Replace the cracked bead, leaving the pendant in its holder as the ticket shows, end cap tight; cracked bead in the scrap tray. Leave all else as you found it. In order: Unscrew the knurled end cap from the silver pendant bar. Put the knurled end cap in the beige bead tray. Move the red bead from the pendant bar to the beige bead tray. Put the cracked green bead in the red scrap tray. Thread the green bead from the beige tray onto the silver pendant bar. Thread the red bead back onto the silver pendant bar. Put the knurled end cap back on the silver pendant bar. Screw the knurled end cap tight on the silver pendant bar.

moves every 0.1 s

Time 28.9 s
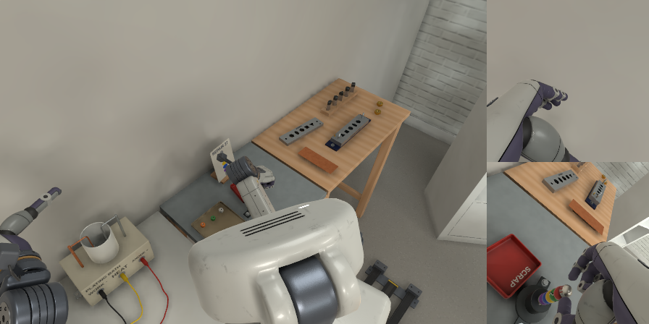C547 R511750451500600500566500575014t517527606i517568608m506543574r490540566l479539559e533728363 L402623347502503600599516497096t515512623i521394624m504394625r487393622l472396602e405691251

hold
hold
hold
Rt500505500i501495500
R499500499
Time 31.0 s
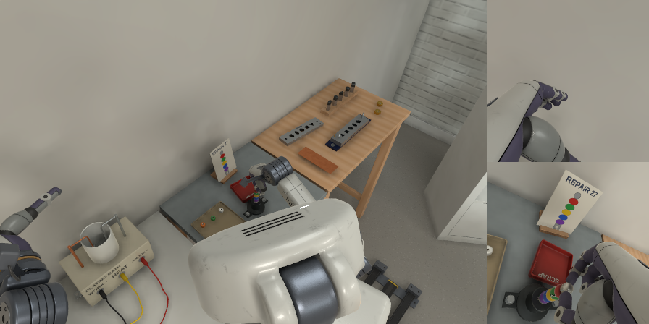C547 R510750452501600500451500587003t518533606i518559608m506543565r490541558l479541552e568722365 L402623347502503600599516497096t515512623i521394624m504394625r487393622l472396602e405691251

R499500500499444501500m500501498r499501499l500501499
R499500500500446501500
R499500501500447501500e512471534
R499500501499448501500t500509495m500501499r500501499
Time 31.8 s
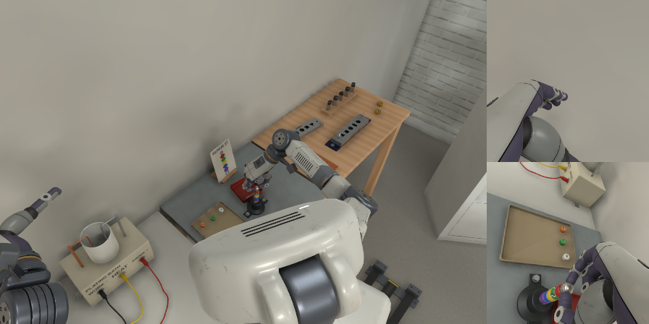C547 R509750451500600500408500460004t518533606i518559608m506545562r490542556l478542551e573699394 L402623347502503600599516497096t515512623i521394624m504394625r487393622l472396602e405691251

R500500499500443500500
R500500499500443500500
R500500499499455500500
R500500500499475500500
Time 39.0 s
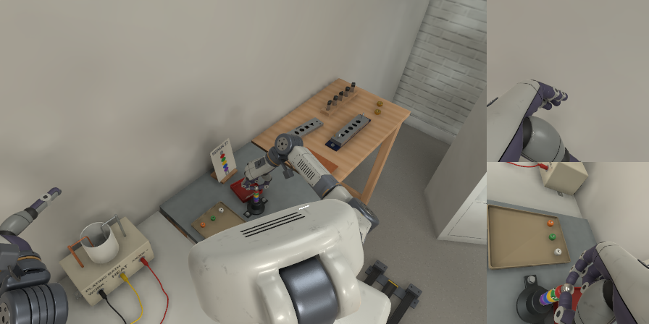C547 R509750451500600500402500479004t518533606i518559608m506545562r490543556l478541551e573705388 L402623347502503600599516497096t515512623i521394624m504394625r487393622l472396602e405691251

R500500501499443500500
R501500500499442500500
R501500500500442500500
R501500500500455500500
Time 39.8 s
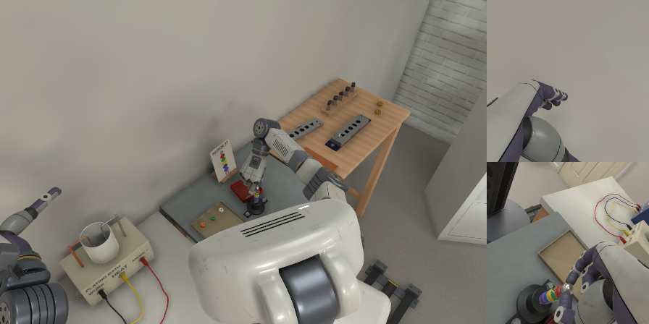C547 R509750451500600500456500410004t518533606i518559608m506545562r490543556l478541551e554693406 L402623347502503600599516497096t515512623i521394624m504394625r487393622l472396602e405691251

hold
Rt499504498i501494497
Rt500501499i501498499
Rt500499500i500501500
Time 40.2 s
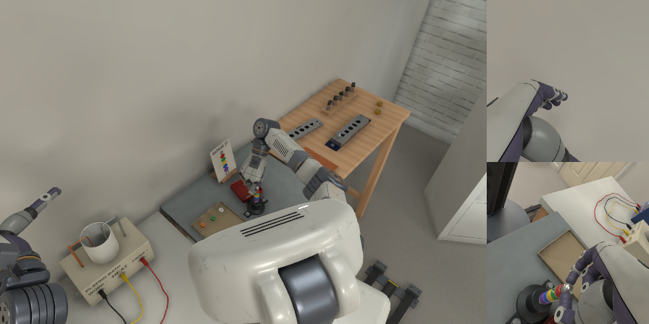C547 R509750451500600500456500410005t518533606i518560608m506545562r490543556l478541551e554693406 L401623347502503600599516497096t515512623i521394624m504394625r487393622l472396602e405691251

R500500500t500496500i499503500
Rt500494500i499505499
Rt499494501i499506499m500499505r500499502l500499502
Rt499498500m500498507r500498506l500498505
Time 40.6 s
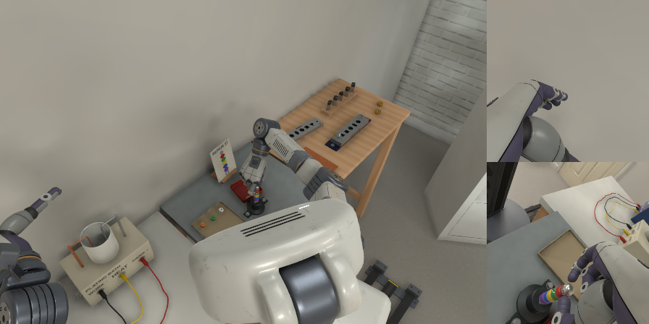C547 R509750451500600500456500410014t518527607i517566607m506544565r490542558l478541552e554693406 L402623347502503600599516497096t515512623i521394624m504394625r487393622l472396602e405691251

Ri500502500m500499508r500500505l500499504
Rm500500506r500499503
Rt500501500m500500505r500500502l501500502e502496502
R500500500500504500500r500500502
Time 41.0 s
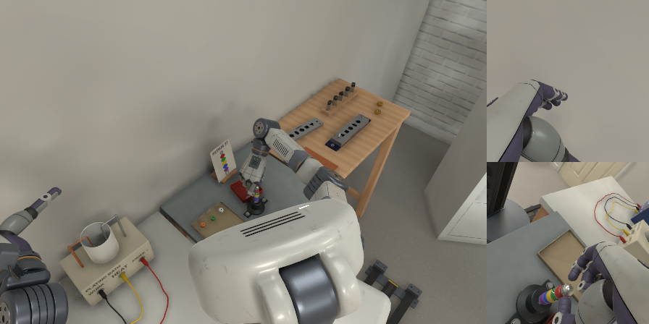C547 R509750451500600500456500410013t517527606i518567607m506544573r490541562l478540556e555693406 L402623347502503600599516497096t515512623i521394624m504394625r487393622l472396602e405691251

R500500501500522499500r500500502l500500502
R500500501500543500500r500500502l500500502
R501500501500556500500r500500502
R502499501500559500500r500500502
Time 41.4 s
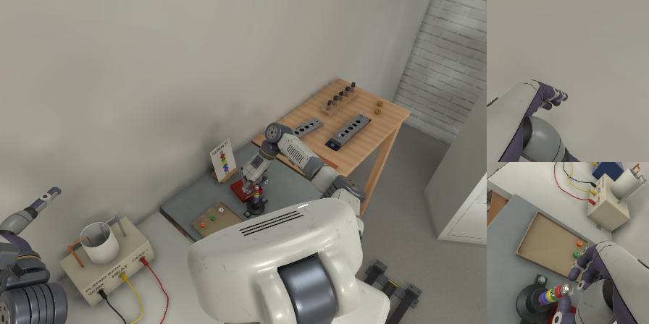C547 R509750451501600500414501448012t518528606i518567607m506543574r490541565l478540559e566696400 L402623347502503600599516497096t515512623i521394624m504394625r487393622l472396602e405691251

R502499501500558500500r500499501l501499501e539521460
R502500501501558500500
R501500500501556500500
R501500500501554501500e516521461
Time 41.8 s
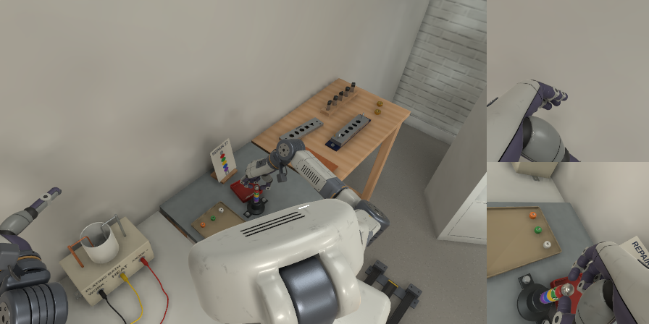C547 R509750452501600500403501523012t518528606i518567607m506543574r490540566l479539560e579703385 L401623347502503600599516497096t515512623i521394624m504394625r487393622l472396602e405691251

R501500500501553501500
R502500500500553500500e493528466
R501500499500554500500
R500500499500556500500
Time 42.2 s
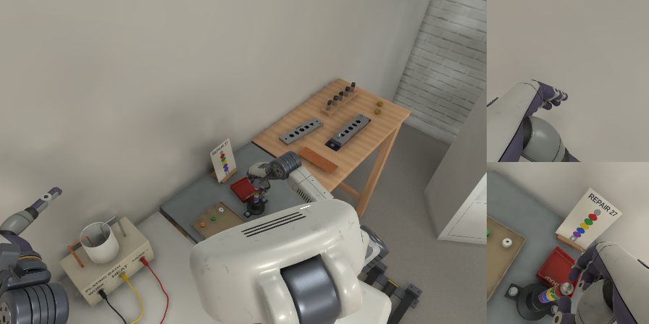C547 R510750452500600500442500581012t518528606i518567607m506543574r490540566l479539560e578714372 L402623347502503600599516497096t515512623i521394624m504394625r487393622l472396602e405691251

R499501499500558500500
R499500499500559499500
R500501499500559499500
R499500498500559499500
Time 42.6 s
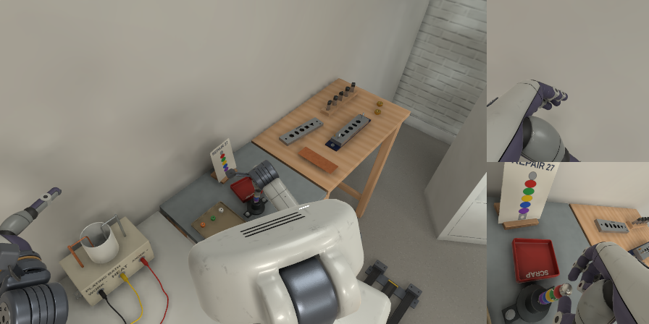C547 R511750451499600500518500598012t518528606i518567607m506543574r490540566l479539560e558725364 L402623347502503600599516497096t515512623i521394624m504394625r487393622l472396602e405691251

R499501498499559499500
R498501498499558499500
R497501498499558499500
R497500498499559499500e438486522
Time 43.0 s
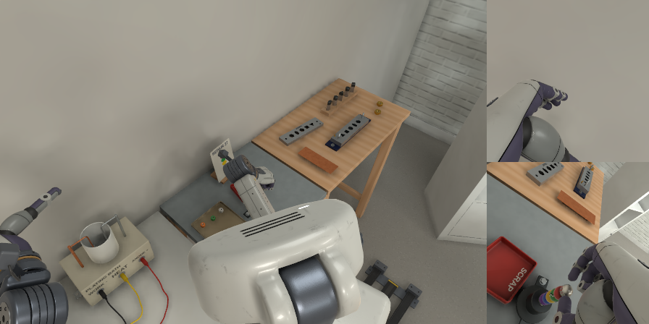C547 R511750451499600501576500565012t518528606i518567607m506543574r490540566l479539560e533727366 L402623347502503600599516497096t515512623i521394624m504394625r487393622l472396602e405691251

R497500499498559499500
R498499500499559499500e434472524
R498499499499559499500e423462522
R496500498499555500500e429454523
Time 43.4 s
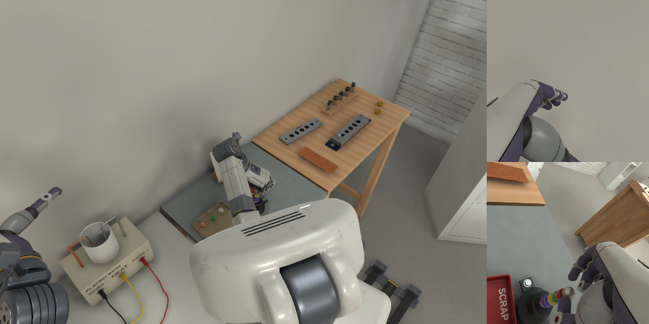C547 R511750451500600501599500490012t518528606i518567607m506543574r490540566l479539560e507718374 L402623347502503600599516497096t515512623i521394624m504394625r487393622l472396602e405691251

R494500497498536500500e456464518
hold
hold
R501500500500500500500
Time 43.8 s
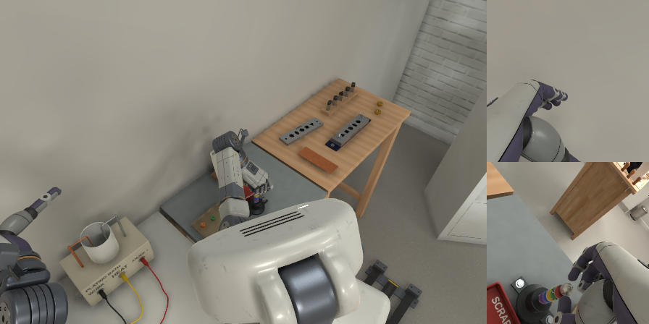C547 R509750450500600500591500459012t518528606i518567607m506543574r490540566l479539560e496709378 L401623347502503600599516497096t515512623i521394624m504394625r487393622l472396602e405691251

hold
hold
Rt500505500i500495500
hold
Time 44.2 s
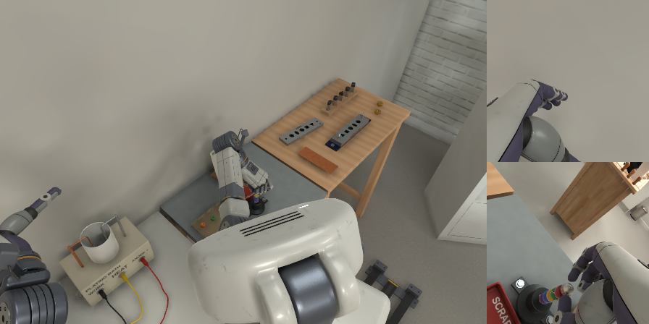C547 R509750450500600500591500459009t518530606i518564608m506543574r490540566l479539560e496709379 L401623347502503600599516497096t515512623i521394624m504394625r487393622l472396602e405691251

Ri500495500
Ri501495500
Ri501495500
Rt500498499i500499499
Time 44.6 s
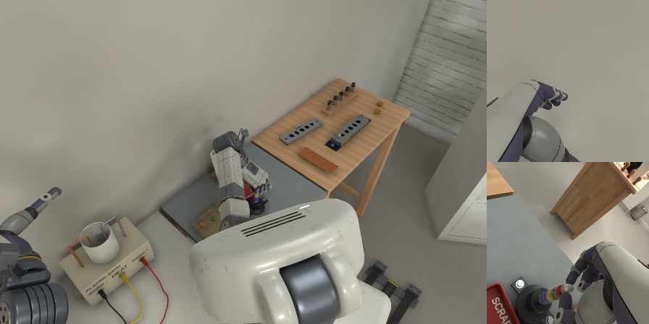C547 R510750450500600500591500459005t518532607i518560608m506543574r490540566l479539560e496709379 L402623347502503600599516497096t515512623i521394624m504394625r487393622l472396602e405691251

Rt500501498i500498498m500500499r500500499l500501499
Rt501505497i501496497m500500497r500500497l500500497
R500500500500488500500t501506498l501500497e495504490
R501500500500468500500t501506498i501494498m500500497r500500497l501500497
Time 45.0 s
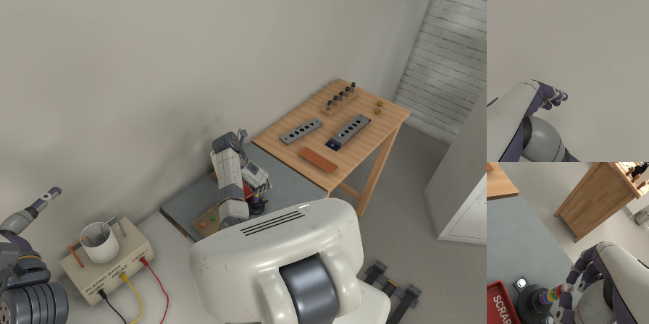C547 R510750450500600500595500468004t518533605i519559607m506543571r490540563l479539557e496709378 L402623347502503600599516497096t515512623i521394624m504394625r487393622l472396602e405691251

R501500499500451500500t500506498m500500497r500500497l501501497e507528460
R501499500500444500500m500500497r500500497e524534459
R501500501500442500500i501493497m500500497r500500497l500500498
R501500501500442500500t500507497m500500497r500501497l500500498
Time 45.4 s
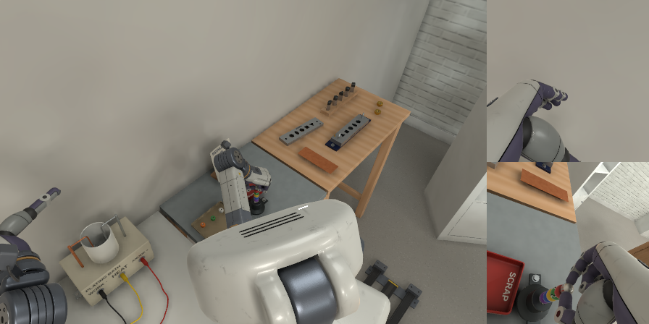C547 R510750451500600499591500542003t518533606i518559608m506544567r490540559l479540554e503721363 L401623347502503600599516497096t515512623i521394624m504394625r487393622l472396602e405691251

R502500502501443500500e557528475
R501500502501443500500m500500497r500501498l500501498e586525491
R501500502500443500500e605515505
R500500501499442500500e594503508
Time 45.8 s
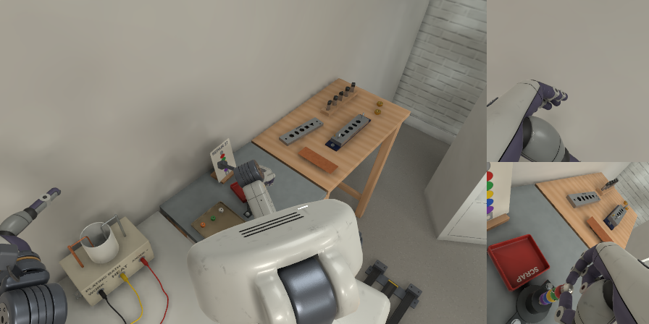C547 R510750451501600500536499593003t518533606i518559608m507544564r491541557l479541552e532730358 L401623347502503600599516497096t515512623i521394624m504394625r487393622l472396602e405691251

R500501501499443501500m500501498r499501499l500501499
R500500501499442501500
R500500501499443501500
R500501502499443501500r500502499
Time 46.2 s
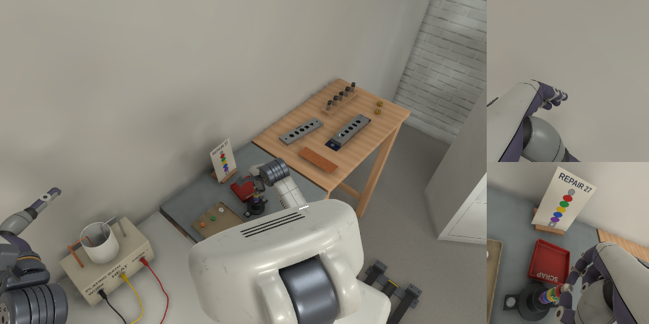C547 R510750451501600500459501591004t518533606i518559608m507545562r490542556l478542551e559726362 L401623347502503600599516497096t515512623i521394624m504394625r487393622l472396602e405691251

R500501502499443501500
R500501502499443501500
R500501501499443501500e522468538
R500501501499443501500
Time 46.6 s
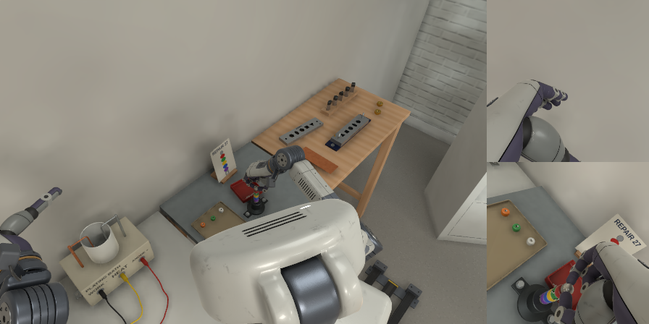C547 R509750451501600500407501536004t518533606i518559608m507545562r490543556l478542551e575713375 L402623347502503600599516497096t515512623i521394624m504394625r487393622l472396602e405691251

R500501501499443501500
R500501501499443500500e484473545
R500501501499442500500
R500501501499443500500
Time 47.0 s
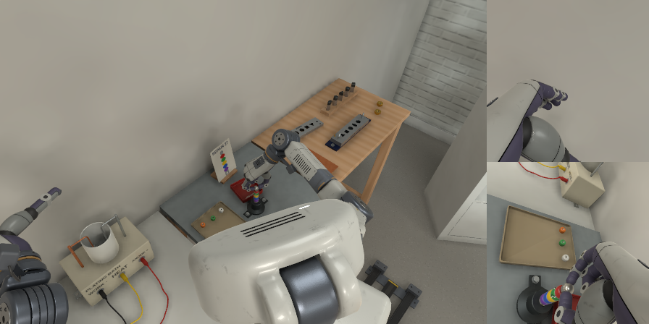C547 R509750451500600500408500460004t518533606i518559607m507545562r490543556l478542551e570703392 L402623347502503600599516497096t515512623i521394624m504394625r487393622l472396602e405691251

R500500501500443500500
R500500500500443500500
R501500500500454500500
R501500500499475500500
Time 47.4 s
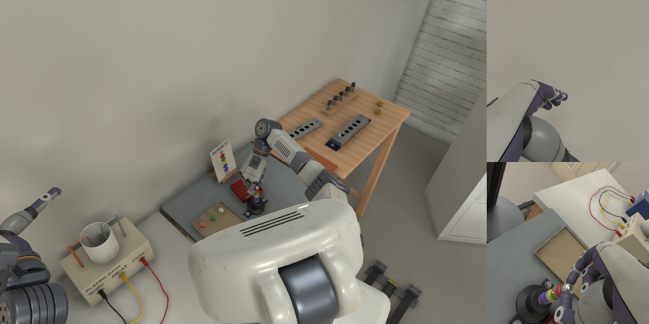C547 R509750451500600500454500411004t518533606i518559608m507545562r490543556l478542551e556694405 L401623347502503600599515497096t515512623i521394624m504394625r487393622l472396602e405691251

hold
R501500500500499500500
hold
hold
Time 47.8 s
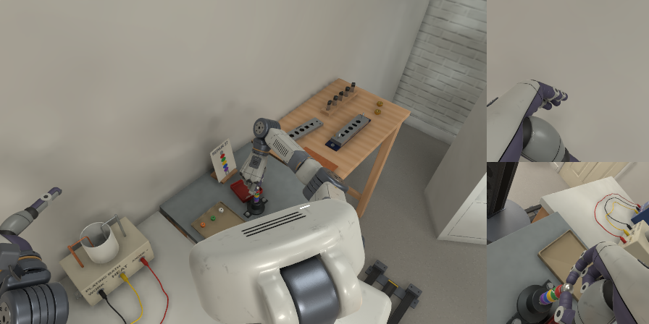C547 R509750451500600500456500410004t518533606i518559608m507545562r490543556l478542551e554694405 L402623347502503600599516497096t515512623i521394624m504394625r487393622l472396602e405691251

hold
Rt499505498i501494497
Rt500502499i501498499
R500500500t500499500i500501500
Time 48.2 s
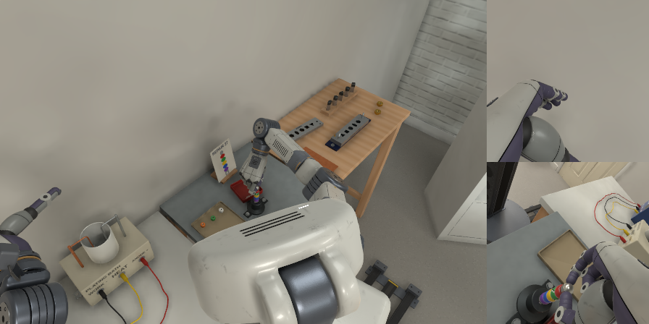C547 R509750451500600500456500410004t518533606i518560608m507545562r490543556l478542551e554694405 L402623347502503600599516497096t515512623i521394624m504394625r487393622l472396602e405691251

Rt500496500i499503500
Rt500494501i499505500
Rt499494501i499506499m500499505r500498504l500499504
Rt500498500i500504500m500498507l500499503
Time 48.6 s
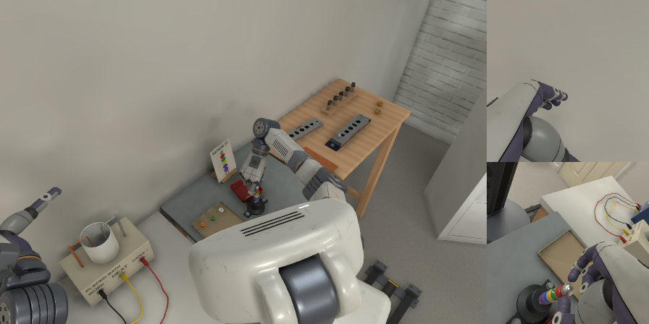C547 R509750451500600500456500410013t518527607i517566607m507544565r490542558l478541553e554694405 L402623347502503600599516497096t515512623i521394624m504394625r487393622l472396602e405691251

Ri500501500m500499509r500498506l501498505
Rm500500506l500500503
Rt500501500m500501504r500500504l500500503e503496502
R500500500500504500500r500500502l500500502
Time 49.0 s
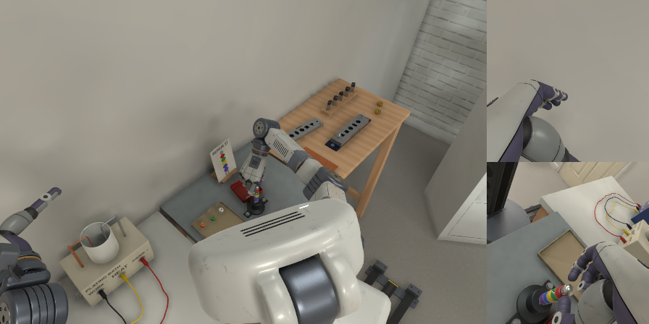C547 R509750451500600500456500410012t518528606i518566608m507543573r490541563l478540557e554693406 L402623347502503600599516497096t515512623i521394624m504394625r487393622l472396602e405691251

R500500501500522500500t499500500r500500502
R500500501500543500500m500500501r500500502l500500501
R501500501500555500500l500500501
R502499501500558500500r500499501
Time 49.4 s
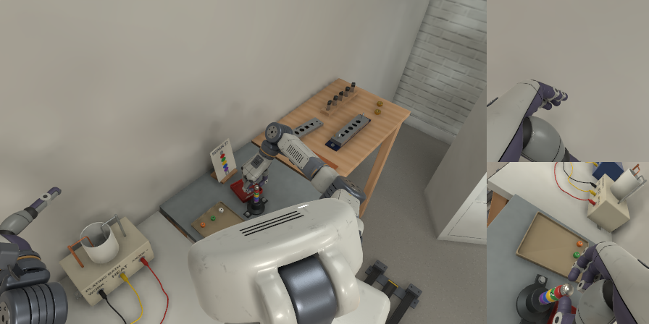C547 R509750451501600500415500448012t517528606i518566608m507543574r490541565l478540558e565696400 L402623347502503600599516497096t515512623i521394624m504394625r487393622l472396602e405691251

R502500500500558500500
R501500501501559500500l501500501
R501500501501557500500
R501500500501555501500l501499501
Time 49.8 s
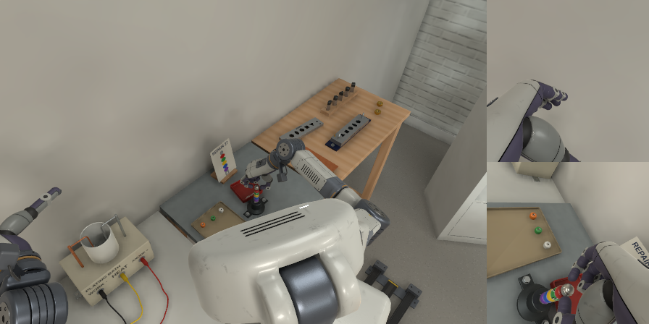C547 R509750452501600499403501523012t517528606i518566608m507543574r490540566l479540559e579703385 L402623347502503600599516497096t515512623i521394624m504394625r487393622l472396602e405691251

R501500500501554501500
R501500499501553500500e495527467
R501500500500554500500
R500500500500556500500
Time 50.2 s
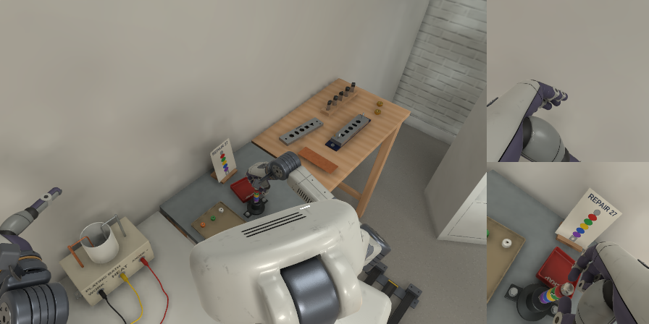C547 R510750452500600500443500582012t517528606i518566608m507543574r490540566l479539560e579713372 L402623347502503600599516497096t515512623i521394624m504394625r487393622l472396602e405691251

R500500500500558500500e447539473
R500500499500559499500
R500501498500559499500
R499500498500559499500
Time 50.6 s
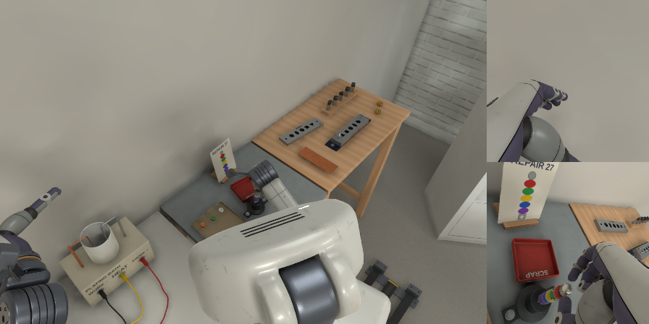C547 R511749451499600500518500598012t517528606i518566608m507543574r490540566l479539560e557726364 L402623347502503600599516497096t515512623i521394624m504394625r487393622l472396602e405691251

R498501498499559499500
R498501498499558499500
R498501498499558499500
R498500498499558499500e441486521
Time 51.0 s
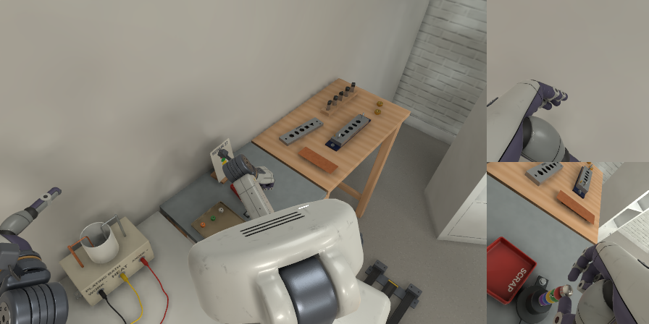C547 R511750451499600501583500556012t517528606i518566608m507543574r490540566l479539560e532727365 L402623347502503600599516497096t515512623i521394624m504394625r487393622l472396602e405691251

R497500498499559499500
R498499499499559499500e436472524
R498500500499559500500e426461522
R496500499499554500500e431454523
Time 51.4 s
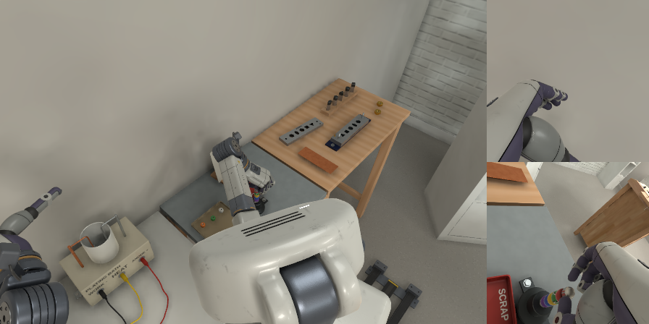C547 R511749451500600501598501480012t517528606i518566608m507543574r490540566l479539560e507717374 L402623347502503600599516497096t515512623i521394624m504394625r487393622l472396602e405691251

R494501497498535500500e457465518
R496500498e482483509
hold
R500499500500500500500
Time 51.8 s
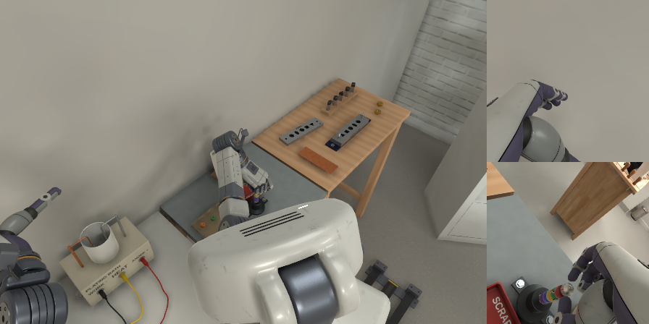C547 R510750450500600500591500459012t517528606i518566608m507543574r490540566l479539560e496708378 L402623347502503600599516497096t515512623i521394624m504394625r487393622l472396602e405691251

hold
R499500500
Rt500505500i500495500
hold
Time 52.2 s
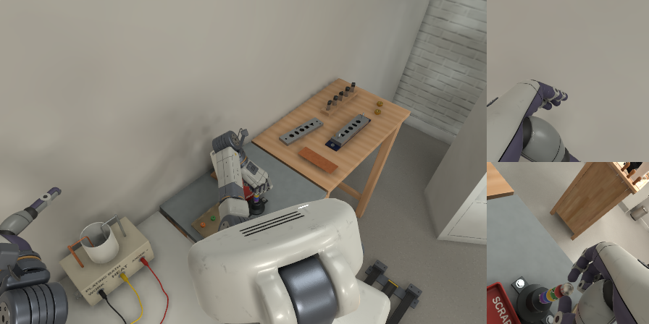C547 R509750450500600500591500459009t517530606i518563608m507543574r490540566l479539560e496708379 L401623347502503600599516497096t515512623i521394624m504394625r487393622l472396602e405691251

Ri501495500
Ri501495500
Rt500501500i500495500
Rt500499499i500498499l500500499
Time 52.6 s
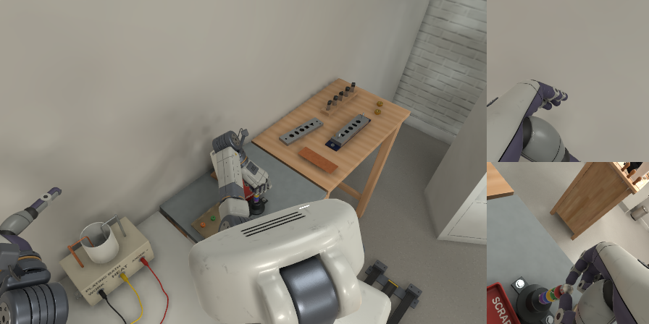C547 R509749450500600500591500459005t517531607i518559608m507543574r490540566l479539560e496708378 L402623347502503600599516497096t515512623i521394624m504394625r487393622l472396602e405691251

Rt501503497i501497497m500500497r500501498l500500498
Rt501506496i501495496r500500497l501500497
R500500500500488500500t501505497i501496497m500500497r500500497e496504490
R501500500500468500500t500506498i501493497m500500497r500500497l501500497
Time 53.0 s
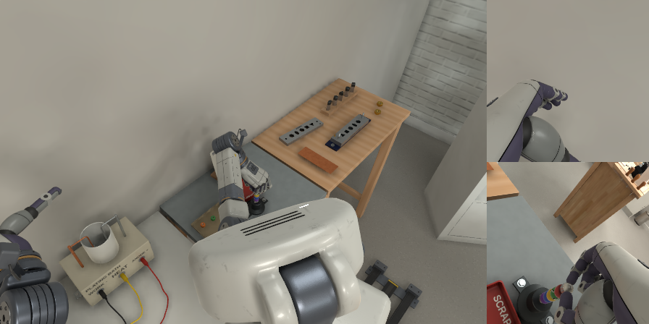C547 R509750450500600500595500468003t518533605i518560607m507544571r490540563l480539557e495709378 L402623347502503600599516497096t515512623i521394624m504394625r487393622l472396602e405691251

R501500500500451500500m500500497r500500497e508528461
R502500500500444500500m500500497r500500497l500500498e524535459
R501500500500442500500m500500497r500500497l500500498
R501500501500442500500
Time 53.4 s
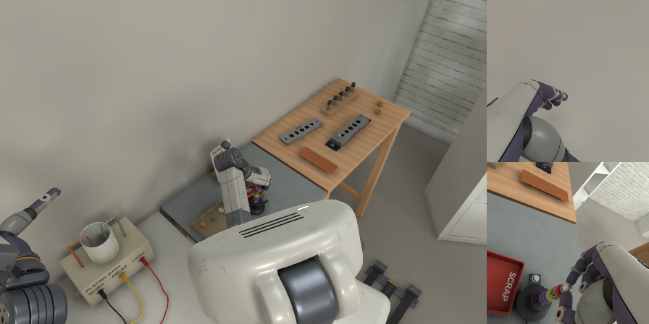C547 R510750450500600500591500542003t518533606i518559608m507544567r491540559l479539554e503721363 L401623347502503600599516497096t515512623i521394624m504394625r487393622l472396602e405691251

R501500502500443500500m500500497r500501498l500501498e556528476
R502500503501444500500e586525492
R501500502500443500500e605515504
R501501501499443500500m500501498r499501499l500501499e594503507
